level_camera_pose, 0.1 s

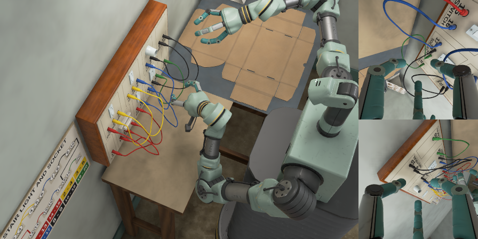R 73 1262 1067, -92 38 -13, 22 22 -95, 60, tips 0 -38 146, 33 19 147, -33 19 146. L 12 1426 908, -46 54 70, -89 -26 -38, 60, tips 0 38 147, 33 -19 146, -33 -19 146. Base. Camera 1660, 0 87 49, 100 0 0
R518816517408538487522522405060t500500500i500500500m500500500 L503856477454554570411474462060t500500500i500500500m500500500 B500500500

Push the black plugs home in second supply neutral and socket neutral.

R530814513416552484525512404060i500501500 L511855472463566566408485463060
